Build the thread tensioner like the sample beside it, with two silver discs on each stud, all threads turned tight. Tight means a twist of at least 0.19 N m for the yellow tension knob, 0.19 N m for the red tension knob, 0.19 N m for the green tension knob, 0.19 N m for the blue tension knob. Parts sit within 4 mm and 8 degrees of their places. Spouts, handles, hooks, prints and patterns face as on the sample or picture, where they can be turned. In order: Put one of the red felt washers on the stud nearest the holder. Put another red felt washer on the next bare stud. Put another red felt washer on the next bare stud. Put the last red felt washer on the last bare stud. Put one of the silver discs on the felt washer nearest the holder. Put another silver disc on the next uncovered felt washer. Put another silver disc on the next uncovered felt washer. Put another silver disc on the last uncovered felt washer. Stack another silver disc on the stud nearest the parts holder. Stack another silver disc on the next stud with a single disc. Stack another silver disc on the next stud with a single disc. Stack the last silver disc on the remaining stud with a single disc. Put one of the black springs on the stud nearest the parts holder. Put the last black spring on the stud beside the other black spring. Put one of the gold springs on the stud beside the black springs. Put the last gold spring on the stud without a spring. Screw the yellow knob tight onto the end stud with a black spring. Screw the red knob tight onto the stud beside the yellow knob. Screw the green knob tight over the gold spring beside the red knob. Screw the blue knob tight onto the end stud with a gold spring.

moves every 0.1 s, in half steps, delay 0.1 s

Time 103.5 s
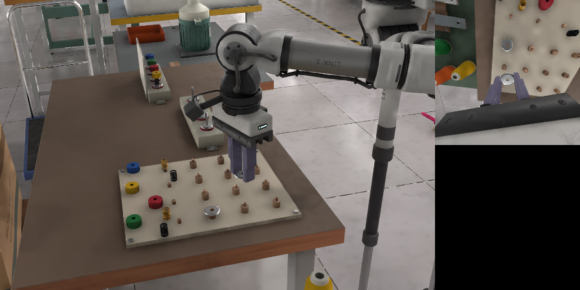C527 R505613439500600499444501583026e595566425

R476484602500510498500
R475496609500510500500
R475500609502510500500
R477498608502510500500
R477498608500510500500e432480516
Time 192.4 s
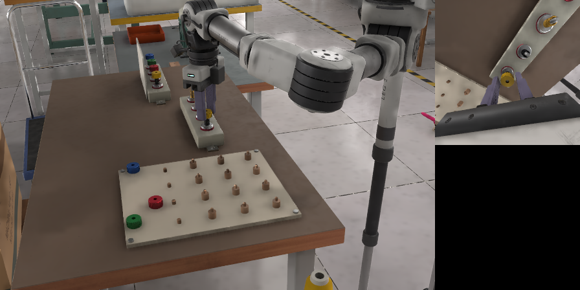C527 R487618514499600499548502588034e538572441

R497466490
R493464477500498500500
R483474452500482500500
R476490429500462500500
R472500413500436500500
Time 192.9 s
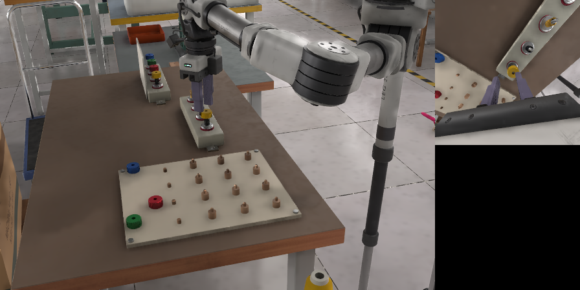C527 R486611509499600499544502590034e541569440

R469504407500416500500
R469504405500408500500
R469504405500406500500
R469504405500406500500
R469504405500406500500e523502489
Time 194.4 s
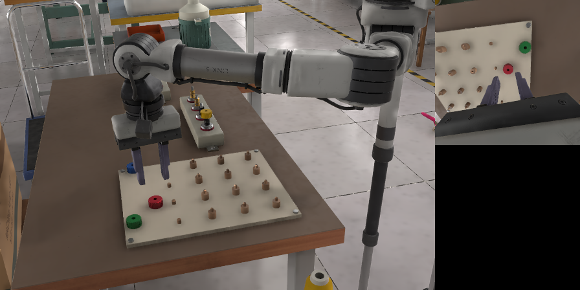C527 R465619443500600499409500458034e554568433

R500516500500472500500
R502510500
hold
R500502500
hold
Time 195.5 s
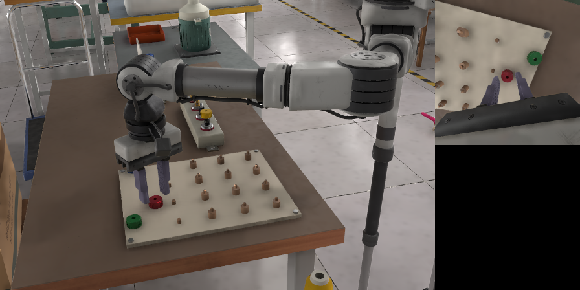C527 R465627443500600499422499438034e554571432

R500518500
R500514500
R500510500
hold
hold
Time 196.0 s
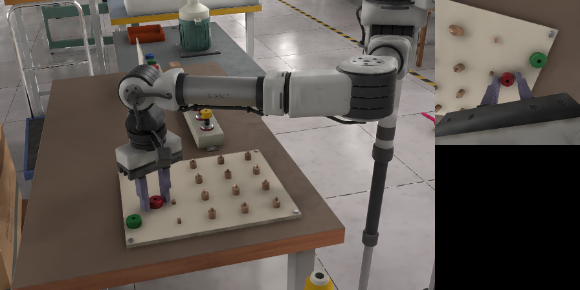C527 R465631443499600499422499438034e554573432

hold
R500500500500500500487
hold
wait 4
R500496500500500500493
R500490500500500500504
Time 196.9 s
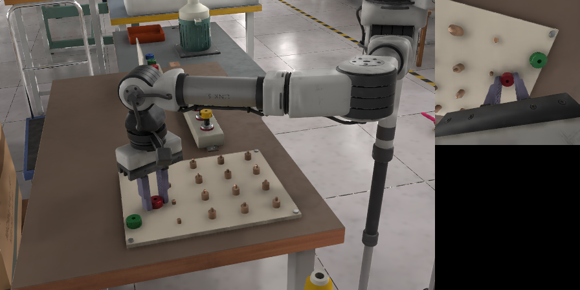C527 R465631443499600499422499438026e554573432

R500478500
R500466500
R500450500500492500500
R501432504500478500500
R506428525500458500500
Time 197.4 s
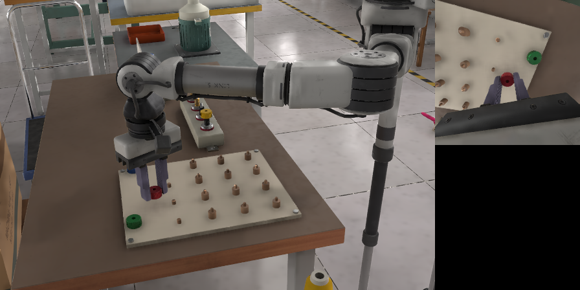C527 R465624443499600499423499436026e554569432

R514438559500438500500
R520458588500426500500e501470506
R524480602500422500500e499478506
R525494608502420500500
R527498609502420500500
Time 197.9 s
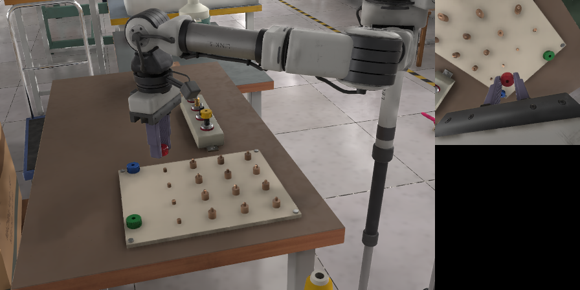C527 R468611460499600498468498405026e554560434

R525498610502420500500
R525498610500420498500
R525498610500420498500
R525498610500420500500e469472527
R525498610502420502500e461498524
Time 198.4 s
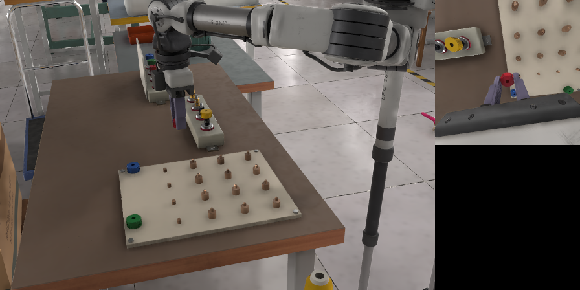C527 R475610489500600498539498408026e549552439

R525498608502420500500e456498528
R525498604500420498500e450502533
R523498596500420500500e452500535
R520500584500420500500e461490536
R516504568500420500500
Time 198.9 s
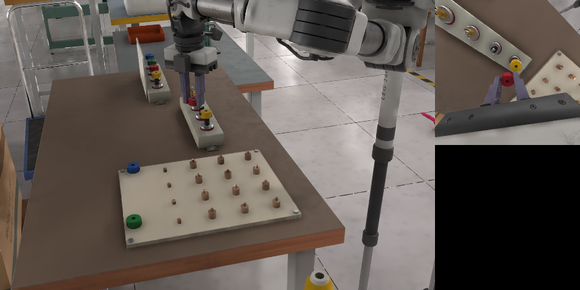C527 R481610516499600498590500457026e538551447

R511508551500430500500
R509512533502446500500
R504514518502466500500
R501512506
hold
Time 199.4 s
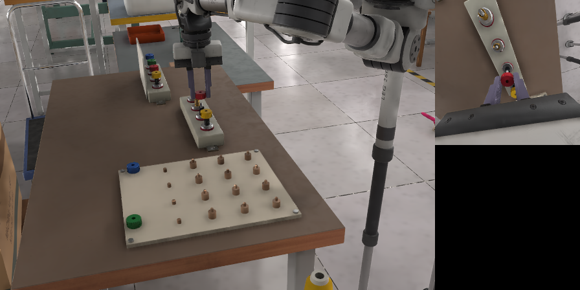C527 R484612529500600499599500510026e533546454

hold
hold
hold
R500504500500498500500
R500508500
R500510500500496500500
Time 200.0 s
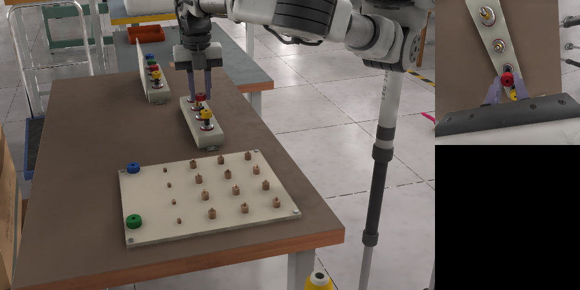C527 R484614529500600499599500512026e532546454

R500510500500496500500
R500512500500494502500
R500512500500494502500
R500512500500494500500
R500512500
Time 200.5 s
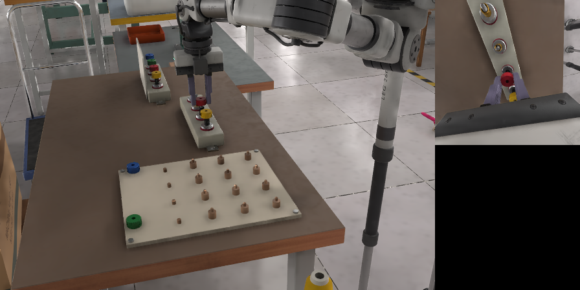C527 R484616529499600499599501517026e532547454

R500512500500498500500
R500512500
R500500500
hold
hold
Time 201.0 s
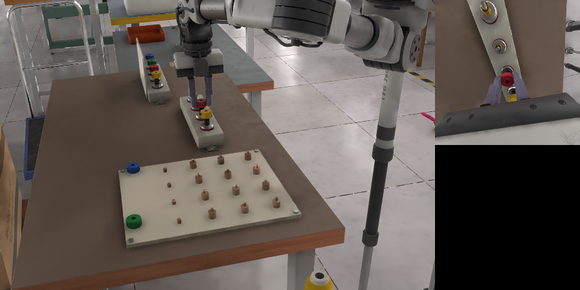C527 R484617529499600499598501518026e532547454

hold
hold
hold
R500500498500508500490
R500502498500546500500
R500502498500588500500
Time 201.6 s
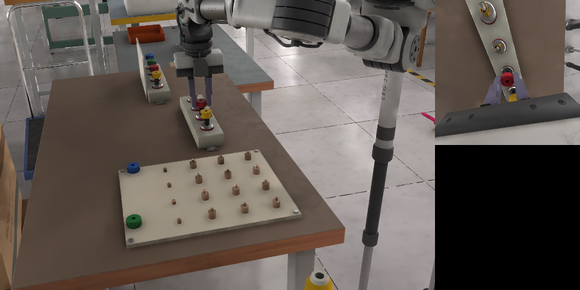C527 R484617529499600499599501512026e532547454

R500502498500610500500
R500502498500614500500
R500502498500616500500
R500502498500616500500
R500502498500616500500
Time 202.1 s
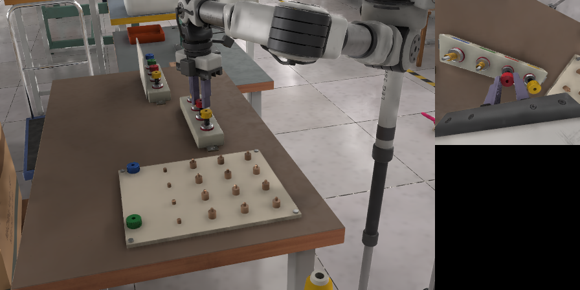C527 R484617529499600499564500423025e530554452

R502502498500614500500e493536495
R502502498500614500500
R502502498500616500500
R502502498500616500500
R502502498500616500500
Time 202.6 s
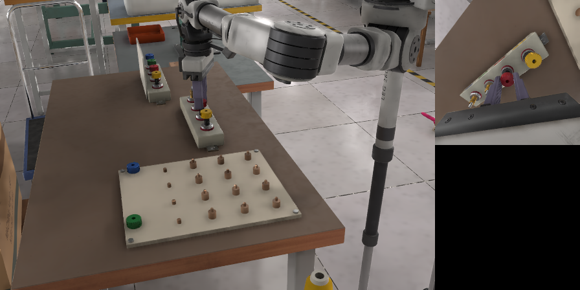C527 R484618529499600499466499406025e529562451

R502502498500616500500
R502502498500614500500
R502502498500614500500
R501502496500616500500
R499502496500616500500
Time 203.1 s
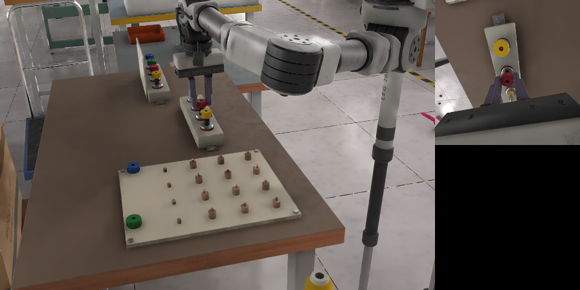C527 R484618529499600500402499482025e527568451

R499502496500616500500
R499502496500614500500
R499500496500614500500e496526501
R499500496500616500500e500502500
R499500496498616500500e502484500
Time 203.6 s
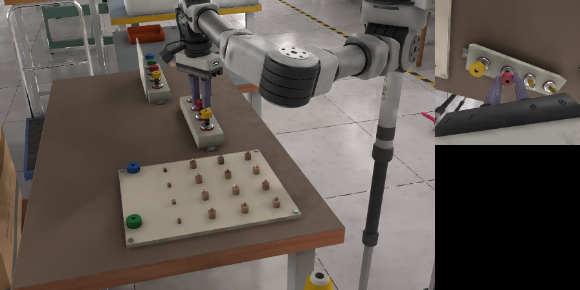C527 R484618529499600500435500576025e526573451

R499500496498614500500
R499500496498614500500
R499500496498616500500
R500500498500616500500
R500500498500616500500
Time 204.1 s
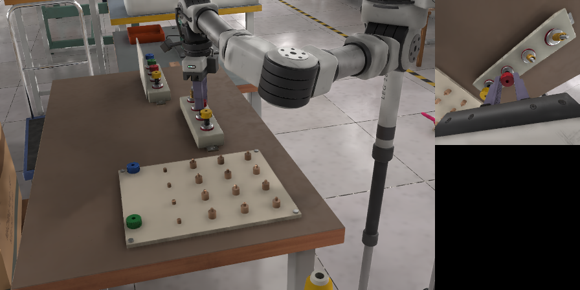C527 R484618529500600499533501594025e526574451

R500500498500608500500
R500500498500568500500
R500500498500526500500
hold
hold
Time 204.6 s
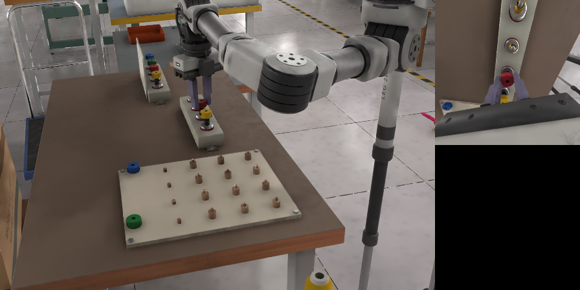C527 R484618529500600499582501558025e526576452

R500500498500500500510
R500500498500500500508
hold
hold
R500500500500492500500
R500500500500454500500
